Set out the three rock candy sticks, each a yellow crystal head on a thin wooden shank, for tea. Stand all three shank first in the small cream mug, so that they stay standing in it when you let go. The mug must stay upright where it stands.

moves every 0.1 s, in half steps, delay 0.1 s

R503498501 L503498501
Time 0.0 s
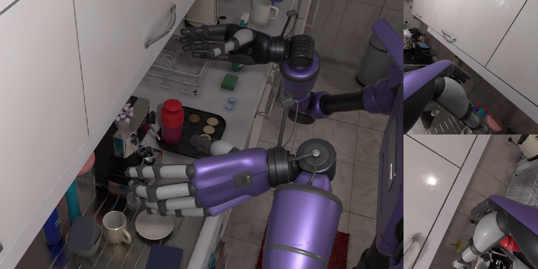C544 R517721587409497458458524588168t526482716i537682718m507683719r478684713l451681680e635819633 L497708444433543560570509571168t526519716i537318718m507317719r478316713l451319680e555735321

Ri499500500m500497500 L503498501
Ri496500500m500466497r500482502l500496502
Ri493500499m501423474r501428488l503461511
Ri492500499m503406433r503397448l510407492
Ri494501499m503433425r504413407l513394443
Rm503472447r504461420l509433421
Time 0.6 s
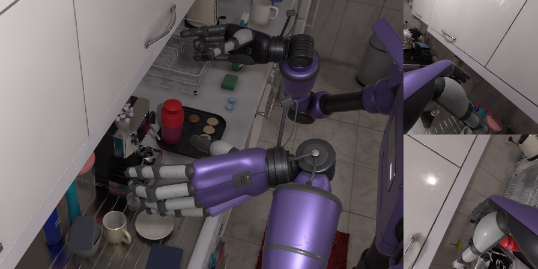C544 R517721587410497457458524587125t526481716i528682717m509582657r481577659l460585670e635819633 L497708444433543560570509571168t526519716i537318718m507317719r478316713l451319680e555735321

Rl502482438
R502498499m501498489l500501477
Rm500500492r500500497l500503492
Rl501502495
hold
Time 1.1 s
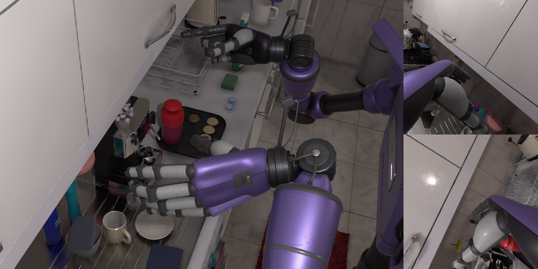C544 R517721587409497458458524588122t526481716i527683717m511576630r483570616l462568607e635819633 L497708444433543560570509571168t526519716i537318718m507317719r478316713l451319680e555735322

Rl501500498
R505502491t500507501i499485502
R507510471502498499500t500512501i499481502
R509520452509494496500t500512501i500483501
R512532440517490490500t500513500i500487500e501496508
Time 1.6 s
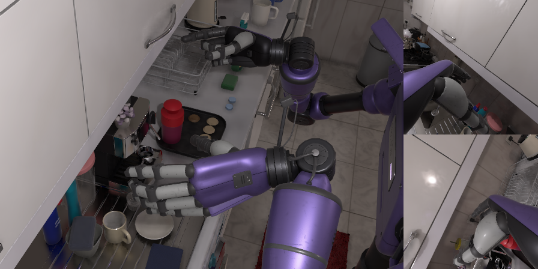C544 R518724582410499456457522587101t526493717i526664719m511576630r483570616l463569605e635820632 L497708444433543560570509571168t526519716i537318718m507317719r478316713l451319680e555735322

R517542440522486486500t500513500i500487500e508486523
R516548449526482484500t500512500i500487500e515484533
R516550458528478481500t500513500i500487500
R517552464528478481500t500512500i500487500
R518552468528478481500t500512500i500487500
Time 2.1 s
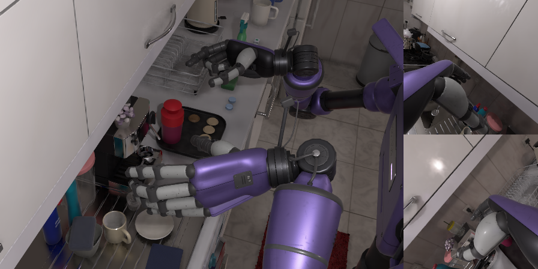C544 R521737569417520448449510585074t527510718i526646719m511576630r483570616l463569605e636816637 L497708444433543560570509571168t526519716i537318718m507317719r478316713l451319680e555735321

R519556469528478481500t500511500i500488500
R520558471528478481500t500511500i500488493e520476539
R519558474527478481500t500511500i501488487e517474538
R520556476528480483500t500510500i502488480e513476534
R521558478529480482500t500510494i502490486
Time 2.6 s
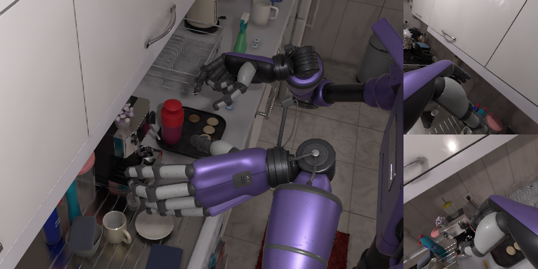C544 R527756560434549443434498575043t527530718i528622705m511576630r483570616l463569605e640809647 L497708444433543560570509571168t526519716i537318718m507317719r478316713l451319680e555736321

R521558478528480481500t500510488i502490493
R519560478528480481500t501510483i501491498
R518562477527480481500t502509483i501494499
R517562475527480481500t502510490i500496500
R519560474527480481500t501509496i500498500e485474507
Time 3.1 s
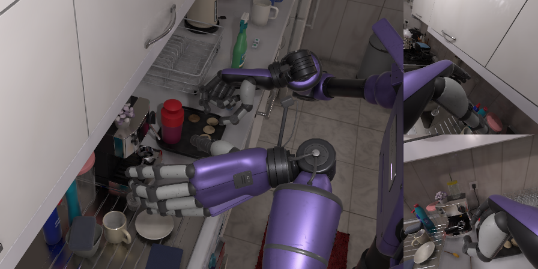C544 R532773554452571448422492562022t528545698i530611698m511576629r483570616l463569605e640805651 L497708444433543560570509571168t526519716i537318718m507317719r478316713l451319680e555735322

R520560476528482481500t501508499
R518560477528482483500
R519562474527480481500t500496502i501495498m500500499r500501498l500500498
R518562472527480481500t500502500i500499500m500501501r500501500l500500499
R520562471527482481500
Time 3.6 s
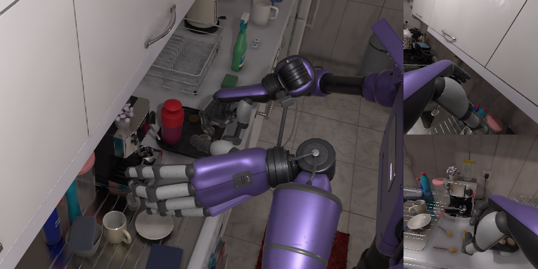C544 R538792549473589462411492545015t529551697i530608697m511576629r483570615l463569604e634799651 L497708444433543560570509571168t526519716i537318718m507317719r478316713l451319680e555736322

R517566470528482483500r500500501l501500501
R518572472526482484500e477492484
R518574477520486486500e490502487
R513564485510492493500e506516495
R508544494
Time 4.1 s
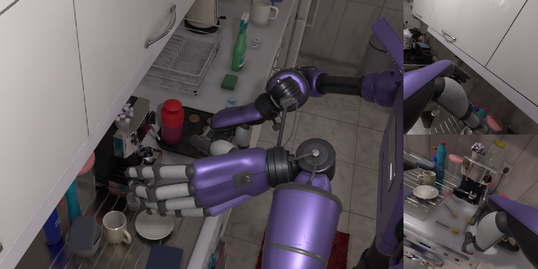C544 R543813542490598481405496530012t529555696i530610698m511576630r483571616l463569604e627797645 L497708444433543560570509571168t526519716i537318718m507317719r478316713l451319680e555735322

R506520499
R503500501498500501500
R503496501500500500500
hold
R498504496
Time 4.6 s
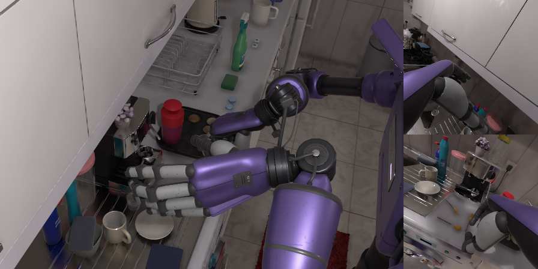C544 R544816542491598481405497530012t529555696i530610698m511576630r483571616l463569604e629799645 L497708444433543560570509571168t526519716i537318718m507317719r478316713l451319680e555735322

R490512487
R483524477
R474536466
R474544466
R482546475499498503500
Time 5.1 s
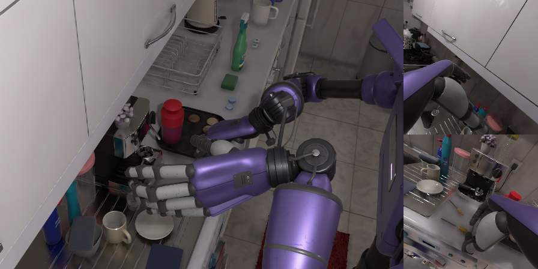C544 R538824536492598482405498530012t529555696i530610698m511576630r483571616l463569604e626802640 L497708444433543560570509571168t526519716i537318718m507317719r478316713l451319680e555735322

R491540484
R499528494
R505516496e511508504
R504504498
hold
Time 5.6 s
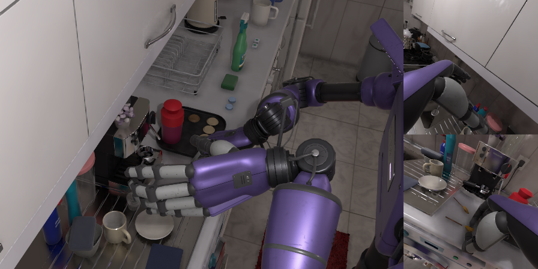C544 R536830534491598481404496529012t529555695i530610698m511576630r483571616l463569604e628805639 L497708444433543560570509571168t526519716i537318718m507317719r478316713l451319680e555735322

hold
Rt500499500i500499499
Rt500503501i500494500
Rt500503500i500495500
R500500500t500504500i500495500
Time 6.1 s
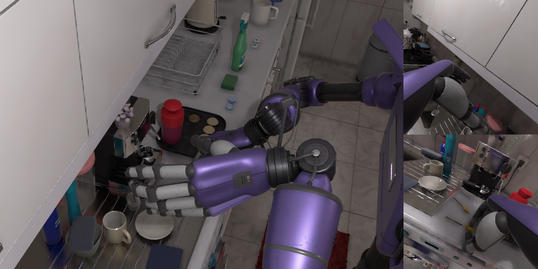C544 R536830534490598481404496529008t530557696i530606698m511576630r483571616l463569604e628805639 L497708444433543560570509571168t526519716i537318718m507317719r478316713l451319680e555736322

Ri501495500
Rt500502500i501495500
Rt500502500i501495500
Rt500503500i500495500
Rt500499500i500499499m500500499r500500499
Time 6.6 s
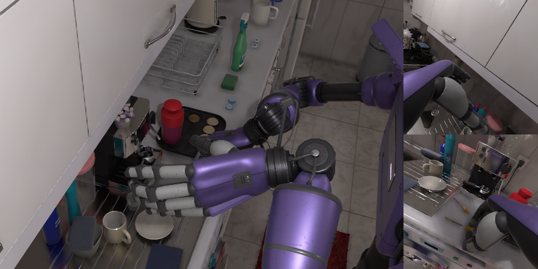C544 R536830534490598481404496529002t530560695i531601698m511576630r483571616l463569604e628805639 L497708444433543560570509571168t526519716i537318718m507317719r478316713l451319680e555736322

Rt500502499i500497498m500500496r500500496l500500497
Rt501504498i501495497m500499494r500500495l501500495
Rm500499494r500500495l501501495
Rt500506499i500494498m500500494r500500495l501501496
Rt500504499i500496499m500500494r500501495l501501496
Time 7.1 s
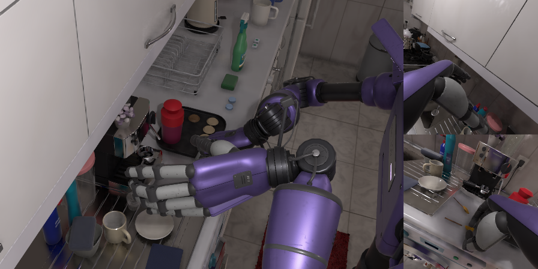C544 R536831534491598481404496529001t530561695i531600697m511576623r483570610l463570599e628805639 L497708444433543560570509571168t526519716i537318718m507317719r478316713l451319680e555736322

Rt500502500i500498500m500500495r500501495l501501496
R503498501t500503499i500497499m500500495r500501495l500501496
R503486501t500502500m500501495r499501495l500501496
R502470499i500498499r499502497l500501497
R498448496503498501500i500497499m500501499r499502498l500501499
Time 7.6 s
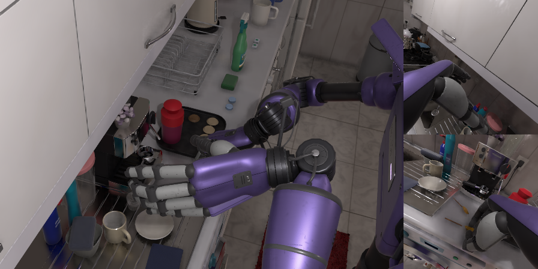C544 R536828534490598480404496529002t529560696i531601698m511577614r483572602l462571592e627804639 L497708444433543560570509571168t526519716i537318718m507317719r478316713l451319680e555736322

R492432493505496502500t500503499
R478424481511488504500m500501500r500502499
R464424470517480508500t501504498i501496498m500501498r500502498l501500499e444438479
R452436462521474512500t501505498i501495497m500501497r500502497l500501498e446436478
R451448459522472514500m500501497l500501497e456444480
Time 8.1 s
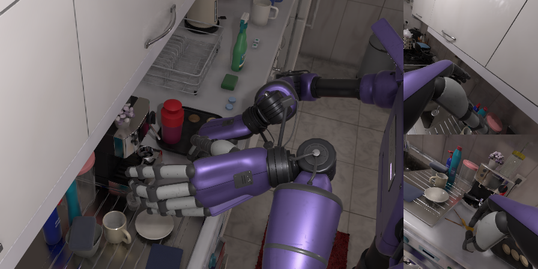C544 R528810529487599491402488515002t530561695i531600698m511578612r483574600l462572591e614791634 L497708444432543560569509571168t526519716i537318718m507317719r478316713l451319680e555735322

R451458461520472515500t500506498i501494497r499501498
R450458461519472518500m500500499r499501498
R452460462519472518500i501494498m500500499
R453458460519470518500
R454458462517470519500
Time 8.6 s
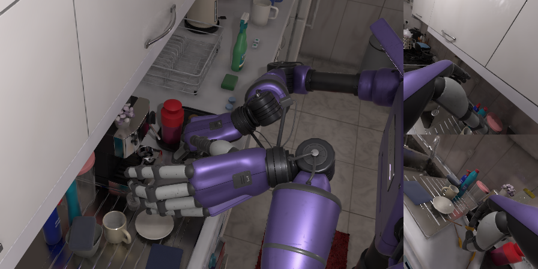C544 R513800519476597508404478485002t529561695i531600698m511579610r482575598l461573589e604776627 L497709444433543560569509571168t526519716i537318718m507317719r478316713l451319680e555735322

R454460462517472519500
R452462462515472519500e488470492
R451464461515470519500
R450466461517470519500
R448470462517470519500
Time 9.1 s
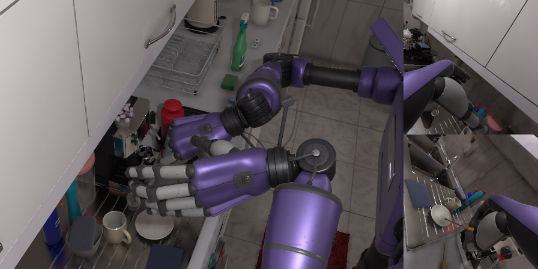C544 R499790510461590519415473455002t529561695i531600698m511579610r482575598l461573589e597764621 L497708444433543560570509571168t526519716i537318718m507317719r478316713l451319680e555735322

R448472462515470519500
R448474462515470518500
R448474462515470519500
R448474462515470519500e492480488
R450478461517470519500
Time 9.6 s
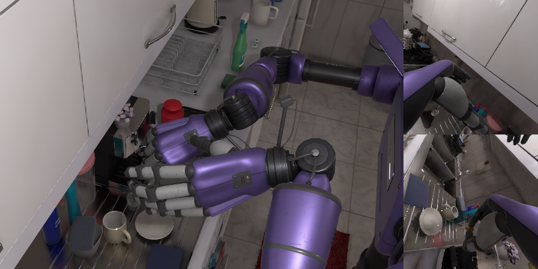C544 R484784500447581523432475431002t529561695i531600698m511579610r482575598l461573589e594756616 L497708444433543560569509571168t526519716i537318718m507317719r478316713l451319680e555735322

R446480463517470519500
R445486461515470518500
R443488462515468518500
R442488465515468518500
R444490464516468517500
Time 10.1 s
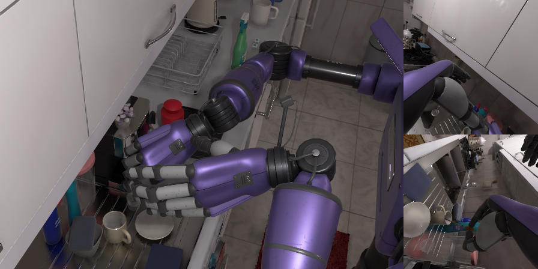C544 R467779490431569522455484412002t529561695i531600698m511579610r482575598l461573589e590747609 L497708444433543560569509571168t526519716i537318718m507317719r478316713l451319680e555735322

R444490464516470517500
R443490462515470518500e489482466
R435492459515470518500
R430496457514472516500
R448510462507482510500
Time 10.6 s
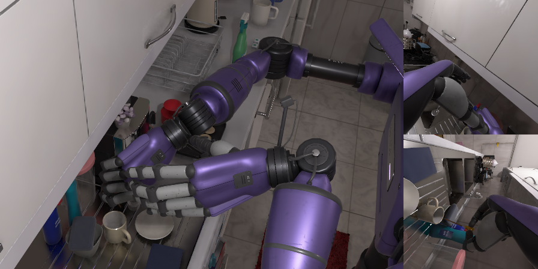C544 R449777478419556515481499402002t529561695i531600698m511579610r482575598l461573589e586737598 L497708444432543560569509571168t526519716i537318718m507317719r478316713l451319680e555735322

R476526476499492507500
R498524490496496506500
hold
R503500503
Rt502505499i501495498
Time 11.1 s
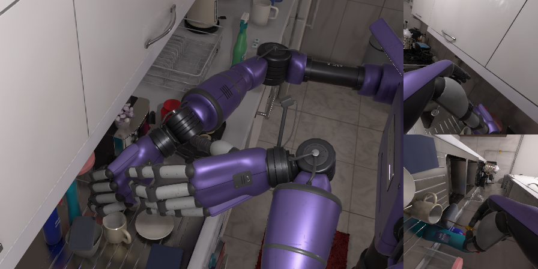C544 R443780474416553512486501401002t529561695i531600698m511579610r482575598l461573589e585738590 L497708444433543560570509571168t526519716i537318718m507317719r478316713l451319680e555735322

R505502498t501502500i500498499
R509510500m500500502r500500502l501499502
R513524501m500499504r500499503l502499503
R520540500t501503499i501497499r500499503
R522552501m500499503
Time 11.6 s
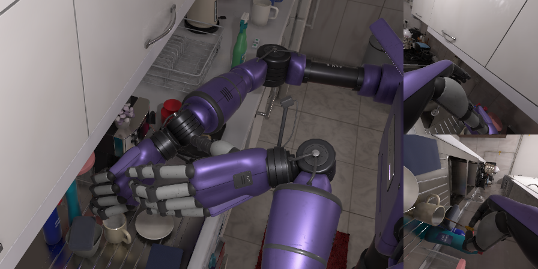C544 R445785473416553511487500401003t530560695i531601698m511578613r482574601l462572592e585742592 L497708444433543560570509571168t526519716i537318718m507317719r478316713l451319680e555735321

R524560500t501504499i501496499m500500501
R524560500i500495498m500501498r500501498l500500499e503544501
R522554501t500505498m500501497r500501497l500501498
R522546499i501494497m500501497
R517538499t500506498
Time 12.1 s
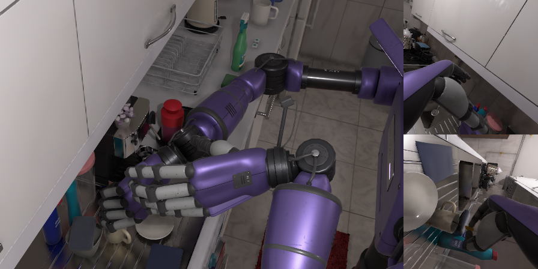C544 R449799474416553511487499401002t530561695i531600698m511578612r482575599l461573590e586751595 L497708444433543560570509571168t526519716i537318718m507317719r478316713l451319680e555735321

R513526499i501494497m500500498r500501499l501500499
R509512500m500500499
Rt501506498r499501499
hold
Rt501504499i501496498
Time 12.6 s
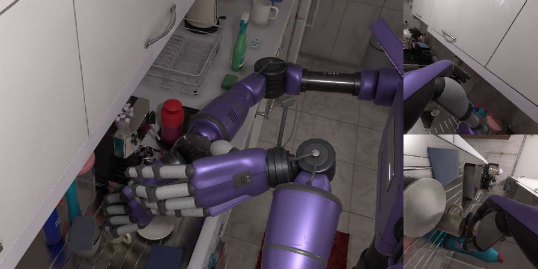C544 R451804473416552511487500401002t530561695i531600698m512579610r482575598l462573589e587756596 L497708444433543560570509571168t526519716i537318718m507317719r478316713l451319680e555735321

Rt500502500i500497499m500500501
Rm500499503r500499502l501499502
Rm500499504r500499503l501499503
R506496499r500499503
hold
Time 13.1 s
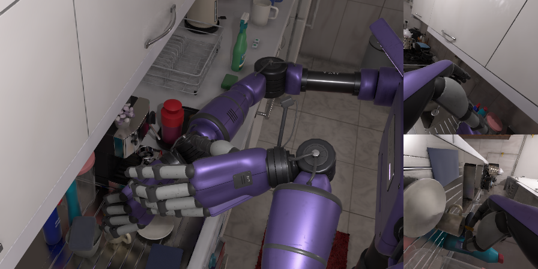C544 R451804473416553511487500401002t530560696i531601698m512578613r482574601l462572591e587756596 L497708444433543560570509571168t526519716i537318718m507317719r478316713l451319680e555735321

R507498501
Rm500500502r500499501l501500501
hold
Rt500502499i500498499m500500501
R504502500t500501500i500499500m500500499r500501499l500500499
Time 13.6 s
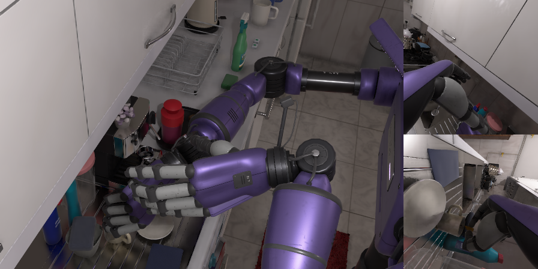C544 R451804474416553511487500401003t529560696i531601698m512577615r482573603l462572593e587756596 L497708444433543560570509571168t526519716i537318718m507317719r478316713l451319680e555735321

R506502499t500499500i500501500
R506504499t500497500i500503500
Rt500496500i500504500
Rt500493500i499508500m500500503r500499503l501499502
R506488499t500497500m500499509r500496506l501498507
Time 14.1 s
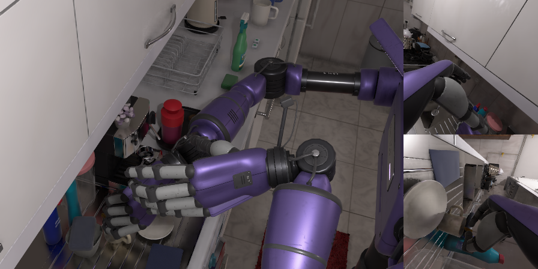C544 R452804473416553511487500401008t529557696i531604699m512577614r482574602l461572592e587757596 L497708444433543560570509571168t526519716i537318718m507317719r478316713l451319680e555735321

R515472500i499504499m499500510r500497507l501499506
R528452498m499499510r500497506l500500505
R539432500497502499500r500498505l501500503
R546420504492510497500m500500504r500500504l501500503e502472514
R551420512485518491500m500501503r500500503l501500503
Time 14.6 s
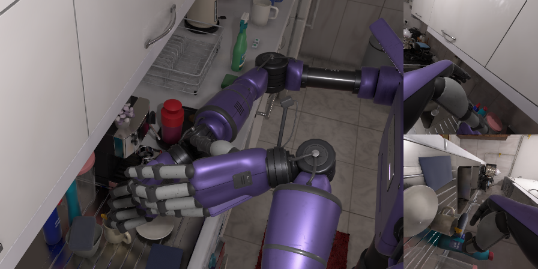C544 R459791474416553511485496401012t529554696i530611698m511576627r483569612l462570601e588752601 L497708444433543561570509571168t526519716i537318718m507317719r478316713l451319680e556735321

R552426518481524491500r500501503l500499502
R550438523480526489500r500501503l500499502
R546446525478528490500m500500501l501499502
R545448526478530490500
R545450526478530490500
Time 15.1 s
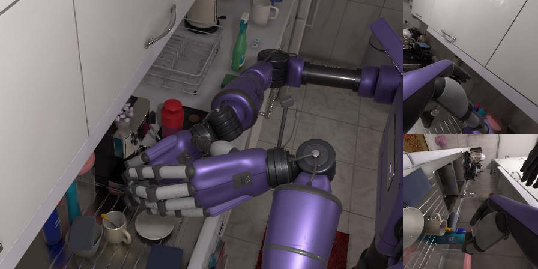C544 R472775480424564516462478410012t529554696i530611698m511576629r483571616l463569604e590754607 L497708444433543561570509571168t526519716i537318718m507317719r478316713l451319680e556735321

R546446525481530491500
R546448525481530491500e498496495
R547448527480530489500
R546450530480530489500
R547452531482528489500
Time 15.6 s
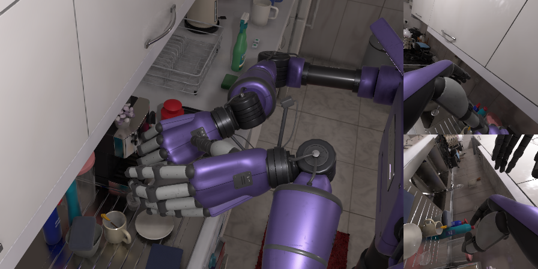C544 R484762488434573518439463430012t529555696i530611698m511576629r483571616l463569604e590756608 L497708444433543561570509571168t526519716i537318718m507317719r478316713l451319680e556735321

R548458533482528489500
R550462537482530489500
R553472540482530489500
R555482543482530489500
R552498547482530489500e503512507
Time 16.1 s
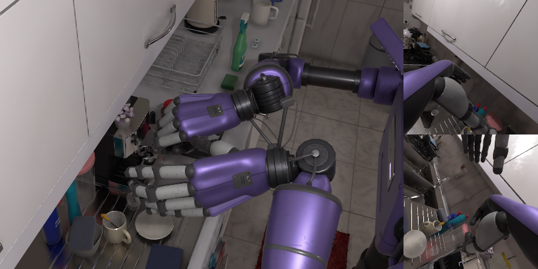C544 R497754497444582515423456453012t529555696i530611698m511576629r483571616l463569604e591757609 L497708444433543561570509571168t526519716i537318718m507317719r478316713l451319680e556735321

R548512548481530487500
R544526548481530487500e508520514
R538538546481530487500e512500526
R533548544483530486500e513478538 L503498501
R528552542481528487500e515468544
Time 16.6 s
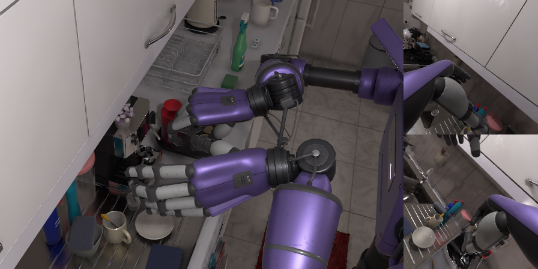C544 R509761509454588508412455485012t529555696i530611698m511576629r483571616l463569604e594762615 L497708444433543560570509571168t526519716i537318718m507317719r478316713l451319680e555735321

R524556539480528485500e515484537
R522558538480528485500e514518520
R522562534480528485500e513548509
R520564535479528488500e516560506
R518566536479528488500
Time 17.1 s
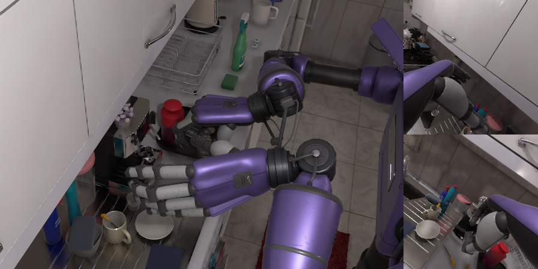C544 R516778519464593497409465520012t529555696i530611698m511576629r483571616l463569604e599767624 L497708444433543560570509571168t526519716i537318718m507317719r478316713l451319680e555735321

R518564536479528488500
R520564535479526488500
R520564535479526488500e527564507
R521566537479528488500e529562507
R521564537479528488500e532560507
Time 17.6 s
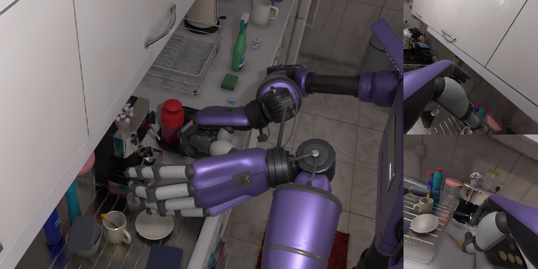C544 R521795528470594483414482548012t529555696i530611698m511576629r483571616l463569604e607785627 L497708444433543560570509571168t526519716i537318718m507317719r478316713l451319680e555735321

R523572536482526489500e537564509
R524582538482524490500e546568514
R522586534486520493500e548564518
R514574522493512494500e539548513
R507550510e523526507
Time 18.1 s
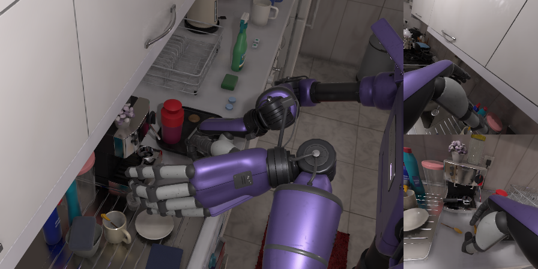C544 R526813535472592473424496565012t529555696i530611698m511576629r483571616l463569604e616799630 L497708444433543560570509571168t526519716i537318718m507317719r478316713l451319680e555735321

R503522501
hold
hold
hold
R504498500
